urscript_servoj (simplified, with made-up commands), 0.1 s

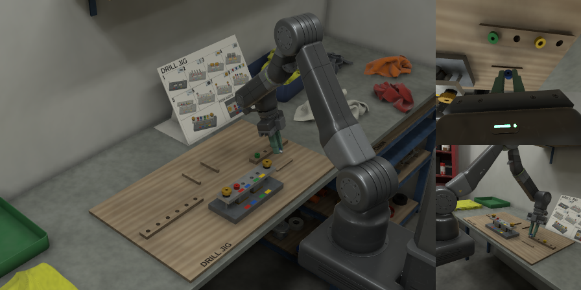R joints 14 52 82 -9 63 -21, 497 -210 71, -31 -6 -95, 20 -98 0, 17. Torso joints 481. Base. Camera -458 1136 1163, 56 -62 -55, -74 -68 0
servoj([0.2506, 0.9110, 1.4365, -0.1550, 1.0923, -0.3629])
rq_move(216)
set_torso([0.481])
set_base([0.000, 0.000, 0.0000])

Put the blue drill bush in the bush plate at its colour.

servoj([0.2768, 0.8446, 1.5260, -0.1192, 0.9011, -0.5536])
rq_move(255)
set_base([0.000, 0.000, 0.0001])
